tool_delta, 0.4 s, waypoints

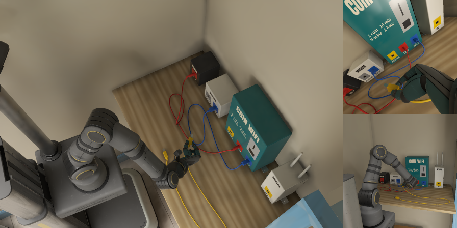R 25 1337 514, -7 34 94, 88 46 -10, 3, tips 13 27 104, 13 47 105, 5 38 53. Base. Camera 2254, -3 90 43, 100 4 0

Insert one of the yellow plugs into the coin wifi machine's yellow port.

R529537501505533554497t501513496i502487495m500500500
